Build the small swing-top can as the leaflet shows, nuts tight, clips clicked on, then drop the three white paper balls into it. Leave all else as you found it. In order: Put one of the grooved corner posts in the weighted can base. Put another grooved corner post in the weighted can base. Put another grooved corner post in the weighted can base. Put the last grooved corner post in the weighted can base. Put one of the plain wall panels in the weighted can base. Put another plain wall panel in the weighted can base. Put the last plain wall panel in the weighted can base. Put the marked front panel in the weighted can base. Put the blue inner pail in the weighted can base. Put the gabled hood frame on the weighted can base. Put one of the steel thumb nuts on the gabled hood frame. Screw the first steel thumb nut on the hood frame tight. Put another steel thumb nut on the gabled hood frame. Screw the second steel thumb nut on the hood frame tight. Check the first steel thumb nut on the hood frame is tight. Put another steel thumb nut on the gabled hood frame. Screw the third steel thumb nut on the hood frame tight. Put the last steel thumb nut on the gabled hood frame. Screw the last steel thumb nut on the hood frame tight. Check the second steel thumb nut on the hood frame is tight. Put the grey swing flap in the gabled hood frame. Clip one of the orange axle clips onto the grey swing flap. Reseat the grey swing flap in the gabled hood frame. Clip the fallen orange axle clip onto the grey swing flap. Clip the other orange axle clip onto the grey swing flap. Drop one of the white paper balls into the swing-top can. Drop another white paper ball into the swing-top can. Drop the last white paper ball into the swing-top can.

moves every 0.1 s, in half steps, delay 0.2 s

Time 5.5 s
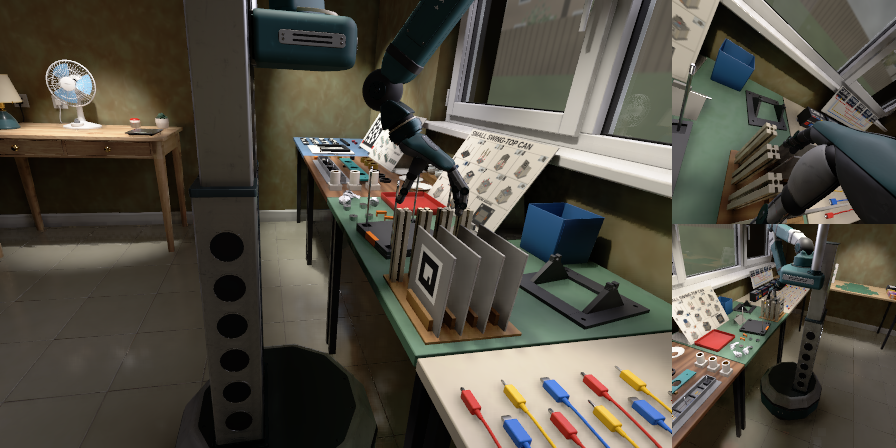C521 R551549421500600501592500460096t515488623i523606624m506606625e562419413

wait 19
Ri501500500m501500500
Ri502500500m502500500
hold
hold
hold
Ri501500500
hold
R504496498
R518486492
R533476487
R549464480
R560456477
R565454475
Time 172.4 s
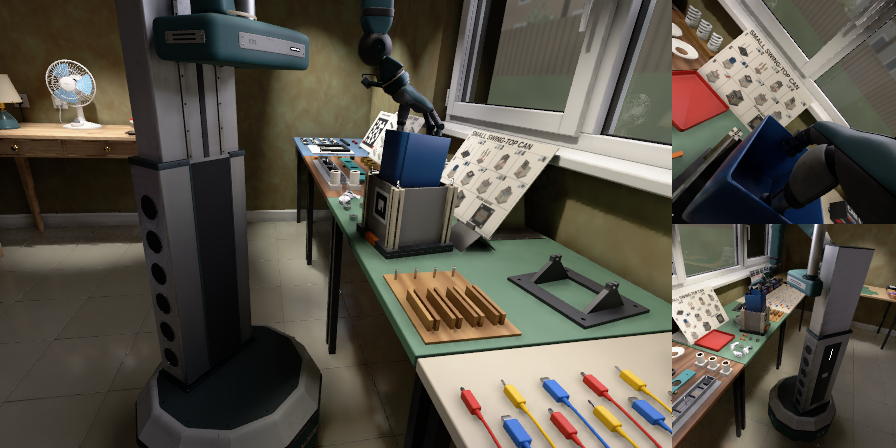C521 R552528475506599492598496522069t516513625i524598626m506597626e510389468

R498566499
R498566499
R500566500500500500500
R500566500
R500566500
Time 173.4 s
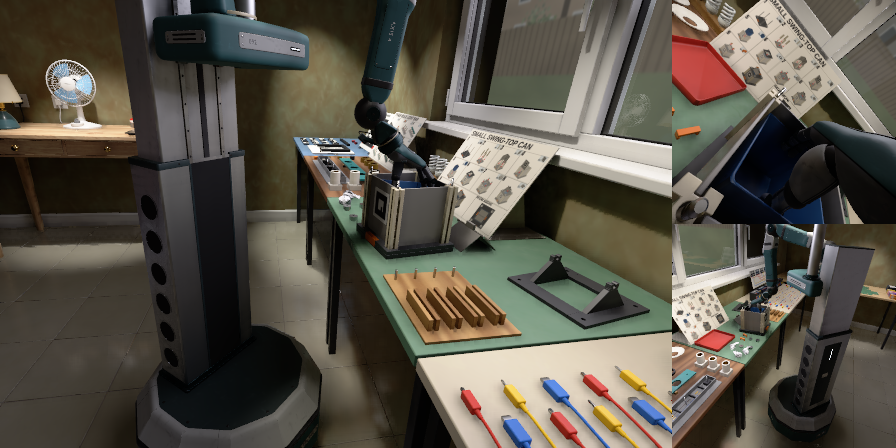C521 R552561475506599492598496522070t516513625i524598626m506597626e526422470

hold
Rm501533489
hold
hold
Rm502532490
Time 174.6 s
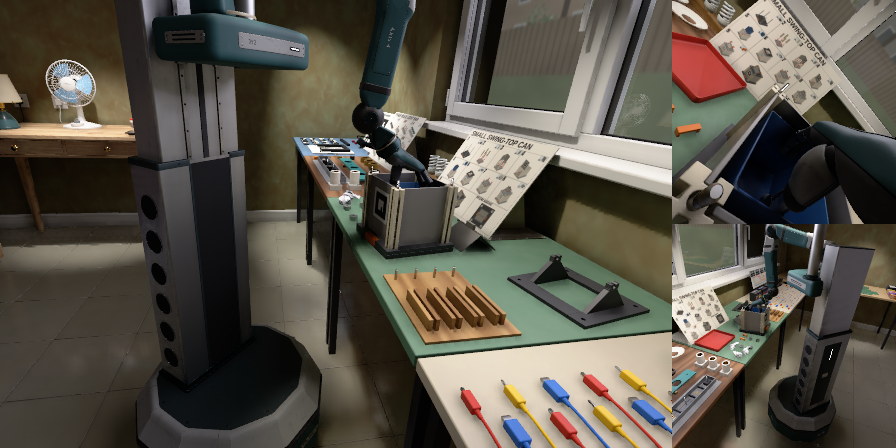C521 R552564474507599492598495521064t516513625i524589626m506594626e527424469

Rt500502500i500498500m500497500
Rt501520497i499490499m500489498
Rt500501500i500498500m500498500
Rt501515497i500489498m500490498
Rt499493501i501502500m500500501
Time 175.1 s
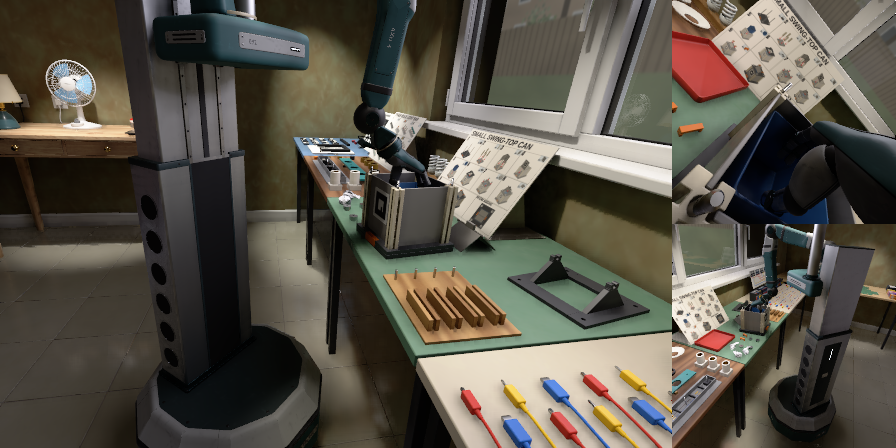C521 R552564475506600492598496522040t515522624i523576625m506578625e527424470

R500482500
R503448499m500503501
R503424499t500496500
R500418500
R503418499t501506500i500495500m500495500
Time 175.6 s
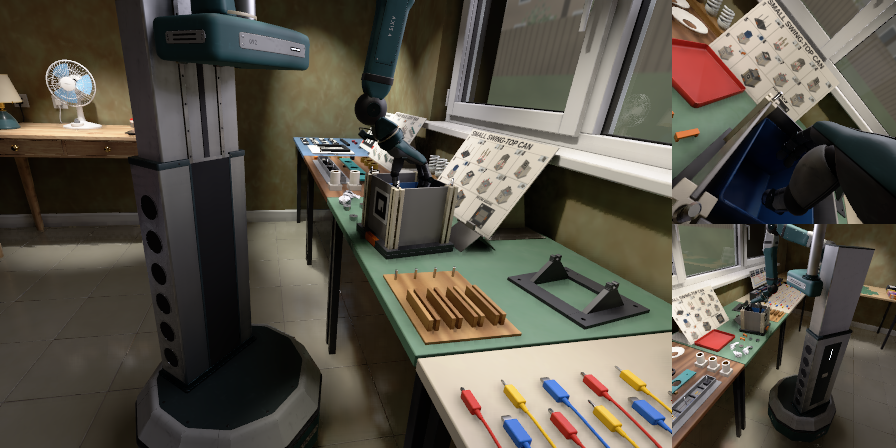C521 R553557475506599492598496522043t515518625i524576625m506576625e525419470

R507416500502502501500t500506500
R519436499506510501500m500495500
R536476498515520502500t500501500i499500500m500499500
R550508497521528500500t501508499i499496500m500496499
R556518495522530499500t500502500i500497500m500498500
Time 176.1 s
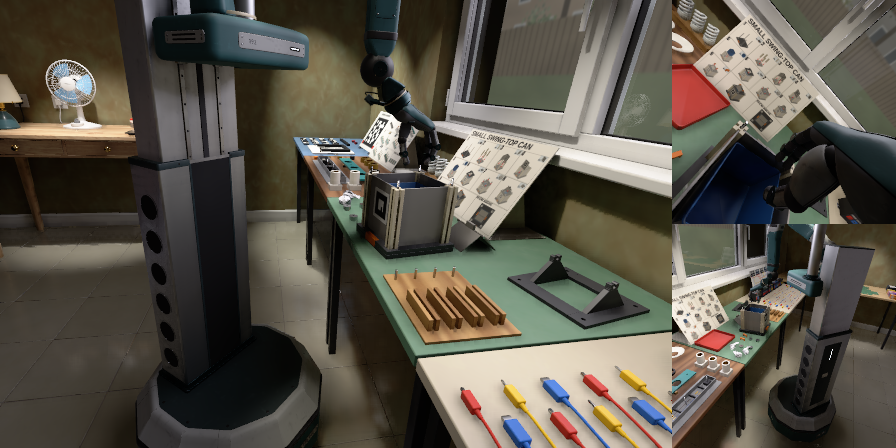C521 R555537475505600495599496516034t515523624i524572625m506572625e516398468

R554520494522530499500t501508499i500496500m500495499
R551520495523530500500t500498500i501500500m500500501
R551520495523530500500
R554520494522528499500i500501500m500501500
R554520494522528499500
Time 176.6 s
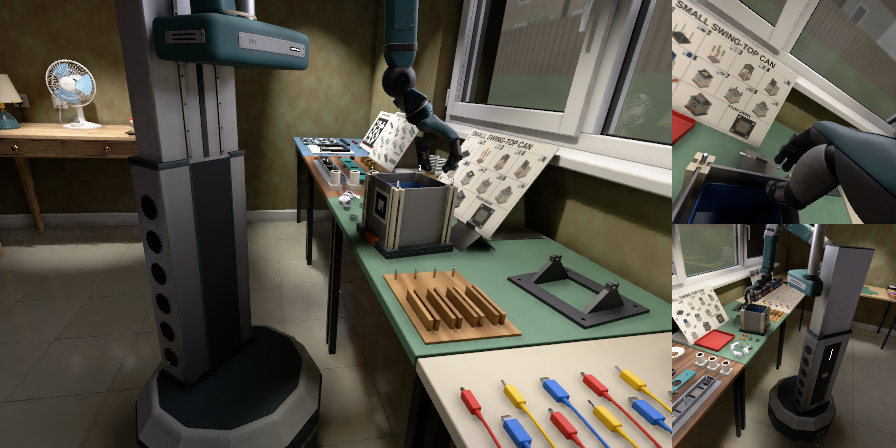C521 R568541475506599513599496490025t516528624i524568625m506568625e520405466

R552520493523530500500
R552520493523530500500
R552522493523528497500
R554522494523528497500
R554522494524528498500
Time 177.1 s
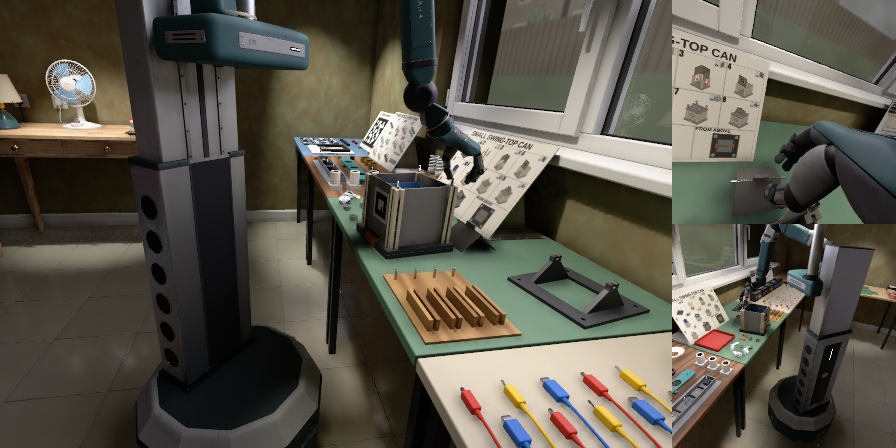C521 R585548474513593533592502460029t515525624i524569625m506569625e524414464

R551522495524528498500
R552522493524528498500
R554520494524528498500
R554522494524528498500
R554524494524528498500
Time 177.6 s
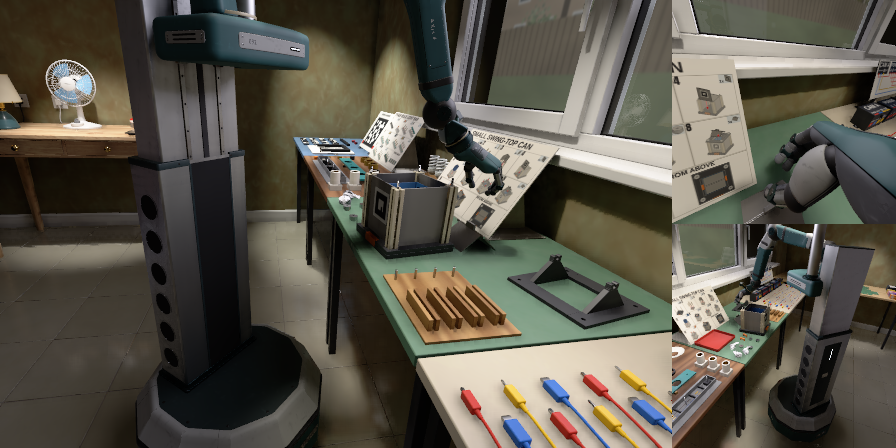C521 R600553474525584549578512438029t515525624i524569625m506569625e527426464

R552526493524528498500
R548534493523526500500
R540546495519522499500
R528550495513514498500
R512542495505506499500
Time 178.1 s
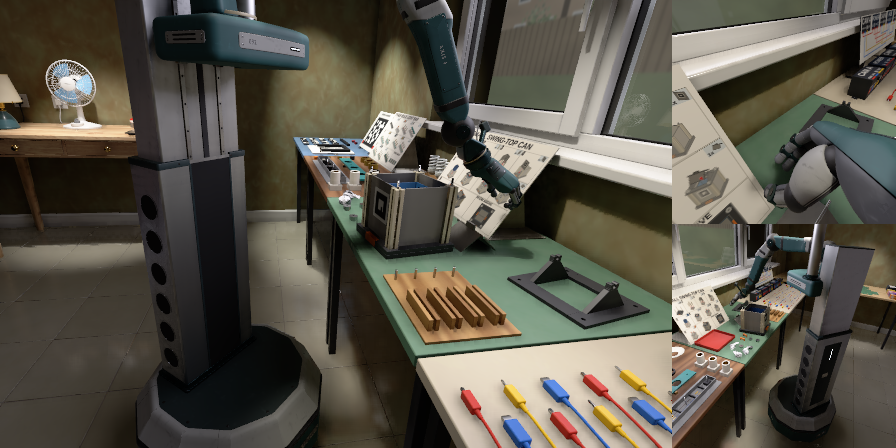C521 R615561474539571558560528425029t515525624i524569625m506569625e529440463

R500526496
hold
R499502497
R501500498
hold
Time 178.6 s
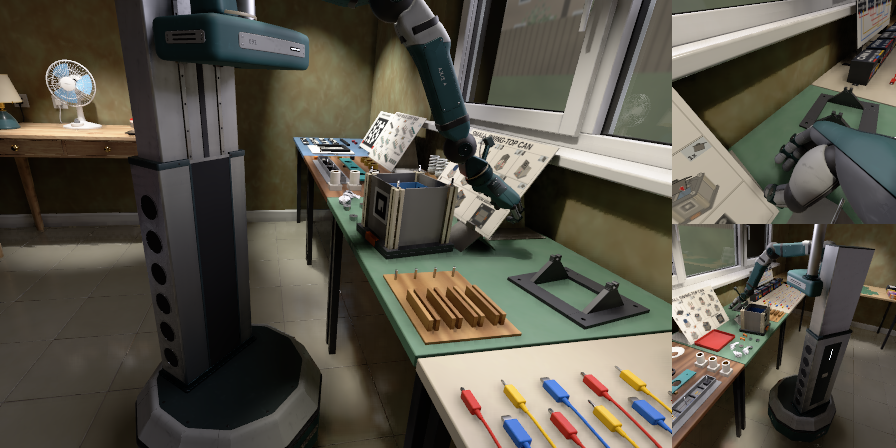C521 R618569474542569559557530424029t515525624i524569625m506569625e529452463

B504500496
B515500482
R502502497 B530499465
R504504493502502501500 B542498452
B550498445
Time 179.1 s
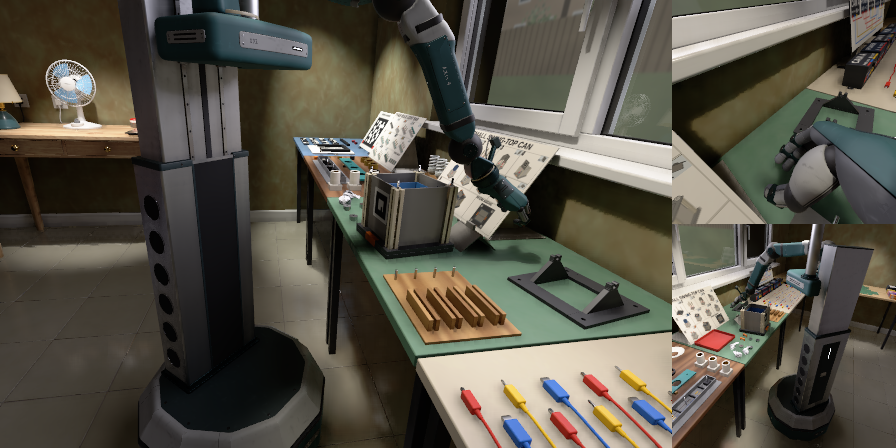C521 R621568464545569557554530421029t515525624i524569625m506569625e531452459

B552498442
B547498445
R498500499 B538499454
B525499470
R497496505
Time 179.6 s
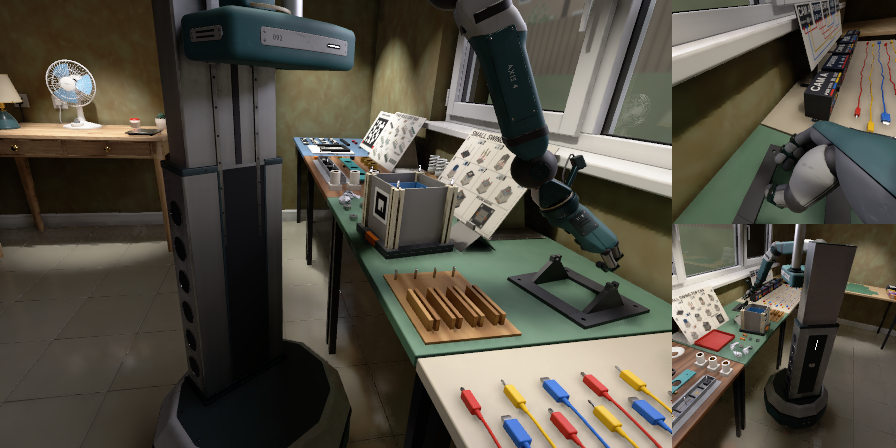C521 R636569412555569548537531413029t515525624i524569625m506569625e546452423

R499496506
R498496503498500499500
hold
hold
hold
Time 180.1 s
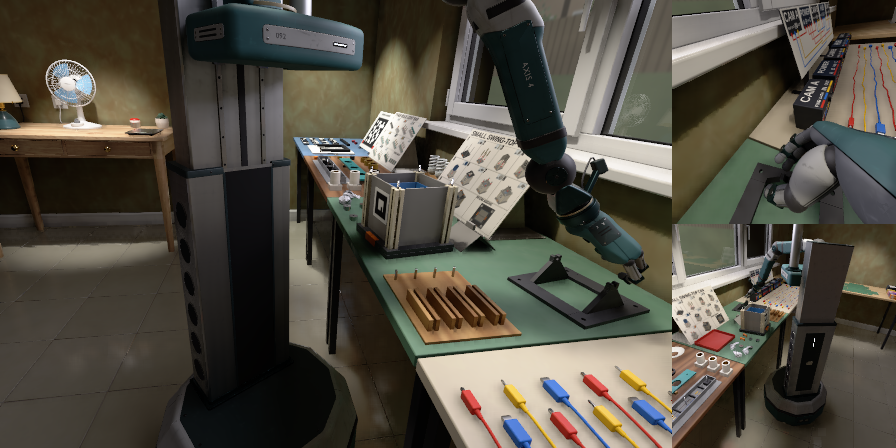C521 R638569400557568545534530411029t515525624i524569625m506569625e549452414

hold
hold
hold
hold
hold
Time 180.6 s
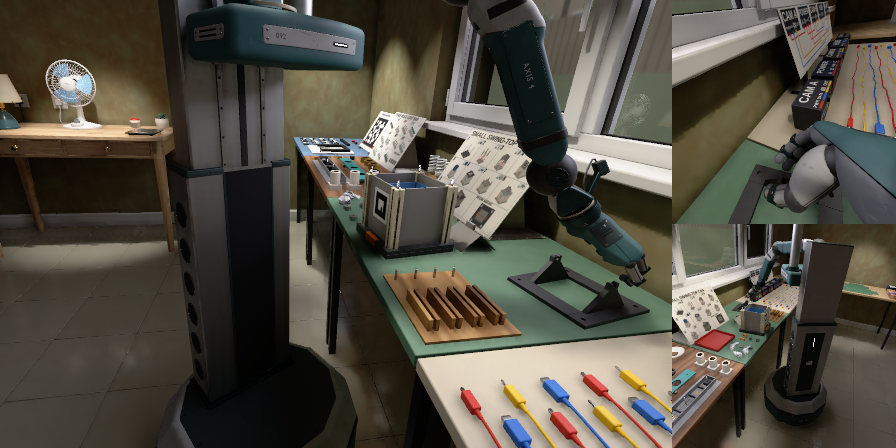C521 R638569399558568545533530411029t515525624i524569625m506569625e549452414

hold
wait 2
R476492493500502500500
R455486486500504500500
R452488484500504500500
R465498484500504500500
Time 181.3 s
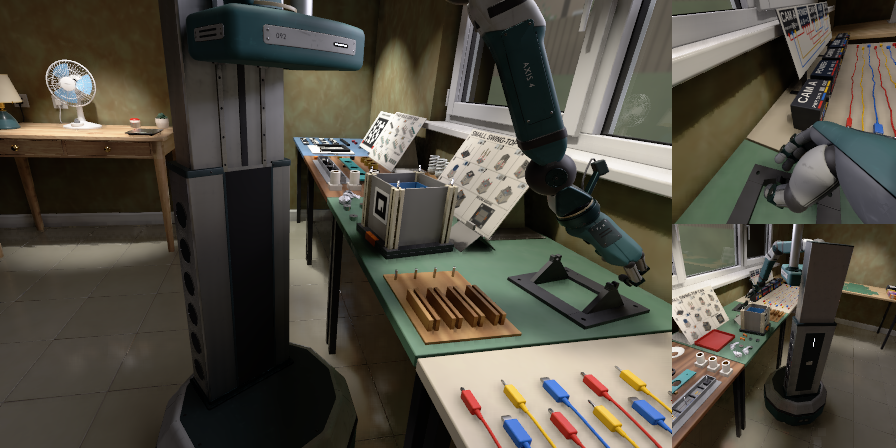C521 R636568398558569544533530410029t515525624i524569625m506569625e549450413

R512522495500500500500
R556542507500496500500
R550546510500496500500
R521542503
R503538499
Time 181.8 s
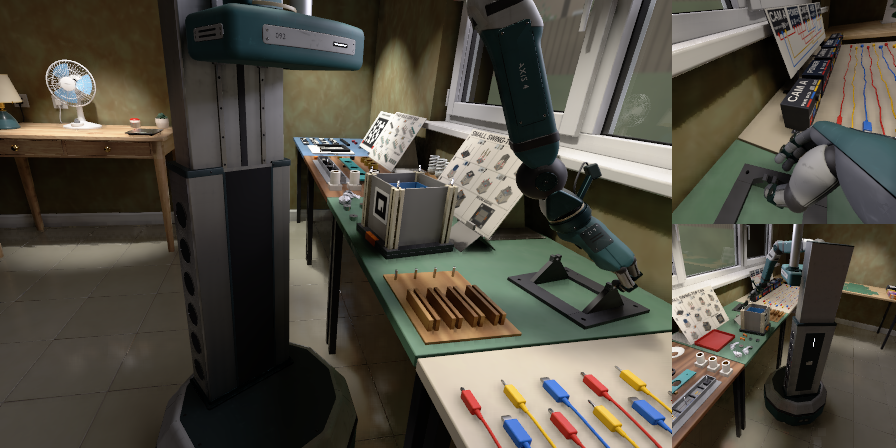C521 R635571396558568544532530410029t515525624i524569625m506569625e549453412

R499538497
R501540498
R500538500
R498522499
hold
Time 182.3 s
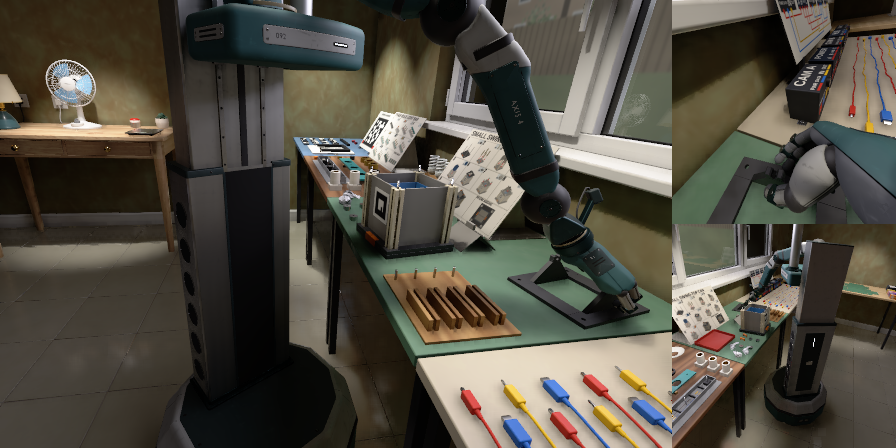C521 R637583397558569544532530410029t515525624i524569625m506569625e546469414

hold
Rt500504500i500495500m500496500
hold
Rm500496500
Rt500503500i500495500m500496500
